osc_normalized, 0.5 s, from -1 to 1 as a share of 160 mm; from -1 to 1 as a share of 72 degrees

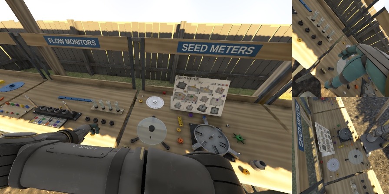R 141 410 306, 0 0 -100, 100 4 0, 70, tips 13 -3 105, 20 78 106, 5 82 105. Base. Head 11 41. Camera 21 176 669, 74 14 -66, 18 -98 0

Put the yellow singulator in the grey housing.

[0.564, -0.616, -0.193, 0.002, -0.010, 0.300, -0.15, 0.001, 0.048, 0.001, 0.000, -0.044, 0.000, 0.000, -0.049, 0.000, 0.000, 0.000, 0.000, 0.000, 0.000]
